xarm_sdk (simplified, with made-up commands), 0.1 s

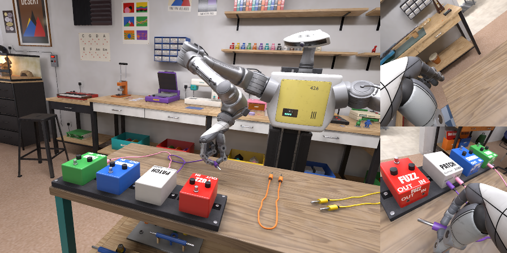R 610 -309 70, 20 26 -94, 51 -85 -12, 0, tips 18 40 123, 19 62 124, 7 48 68, -11 47 60. L 559 377 286, 0 0 -100, -100 0 0, 104, tips 9 10 133, 25 -112 135, 6 -113 135, -11 -113 131. Base. Camera 1285 -189 382, -92 -30 -26, -32 95 5
right.set_servo_cartesian([610.2, -308.7, 69.5, -172.6, -17.7, 28.8])
right.set_gripper_position(0)
right.move_thumb(17.9, 40.4, 122.7)
right.move_index(19.3, 62.4, 123.6)
right.move_middle(7.2, 48.4, 67.9)
right.move_ring(-11.0, 47.1, 60.0)
left.set_servo_cartesian([559.3, 377.2, 286.5, 180.0, 0.1, -90.0])
left.set_gripper_position(850)
left.move_thumb(8.8, 9.9, 133.1)
left.move_index(24.9, -112.5, 134.8)
left.move_middle(6.5, -112.6, 135.3)
left.move_ring(-11.4, -113.3, 131.3)
base.move(0.0, 0.0, 0.0)

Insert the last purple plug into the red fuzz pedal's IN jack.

right.set_servo_cartesian([620.6, -321.7, 69.2, -170.0, -17.7, 11.5])
right.move_thumb(21.9, 70.3, 105.7)
right.move_index(25.3, 34.3, 104.6)
right.move_middle(7.2, 48.5, 67.9)
right.move_ring(-10.9, 47.2, 60.0)
left.set_servo_cartesian([559.0, 377.0, 286.7, 180.0, 0.0, -90.0])
base.move(0.2, 0.0, 0.0)
